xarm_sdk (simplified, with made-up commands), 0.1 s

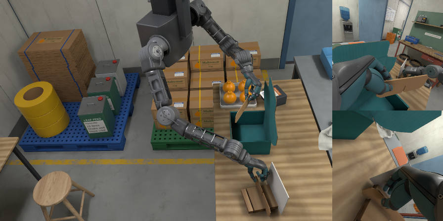R 684 -418 942, 27 -32 -91, 79 62 2, 18, tips 15 30 124, 24 64 125, 7 63 125, -10 40 66. L 515 -121 1167, -6 -70 -71, -100 8 0, 0, tips 15 -40 125, 23 -55 125, 6 -54 125, -10 -42 57. Base. Camera 860 -1213 2227, -46 55 -69, 85 51 -15
right.set_servo_cartesian([684.2, -418.3, 941.8, 178.8, 24.9, 127.6])
right.set_gripper_position(161)
right.move_thumb(15.3, 30.3, 124.2)
right.move_index(23.8, 63.7, 125.3)
right.move_middle(6.6, 63.2, 125.3)
right.move_ring(-9.9, 40.0, 65.9)
left.set_servo_cartesian([514.9, -121.4, 1166.7, 179.9, -45.0, -94.5])
left.set_gripper_position(0)
left.move_thumb(15.0, -40.1, 124.7)
left.move_index(23.5, -54.6, 125.4)
left.move_middle(5.7, -53.5, 125.3)
left.move_ring(-10.1, -42.1, 57.4)
base.move(0.0, 0.0, 0.0)

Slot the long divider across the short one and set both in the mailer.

right.set_servo_cartesian([690.9, -425.8, 919.2, 178.8, 25.0, 127.6])
right.set_gripper_position(160)
right.move_thumb(15.4, 30.1, 124.4)
right.move_index(23.9, 63.7, 125.3)
right.move_middle(6.6, 63.2, 125.2)
right.move_ring(-9.9, 40.0, 66.0)
left.set_servo_cartesian([515.0, -121.3, 1166.8, 179.8, -45.0, -94.5])
left.set_gripper_position(3)
left.move_thumb(15.2, -48.4, 121.9)
left.move_index(22.7, -50.8, 124.1)
left.move_middle(5.8, -49.6, 123.4)
left.move_ring(-10.0, -41.4, 57.9)
base.move(-0.1, -0.1, 0.0)
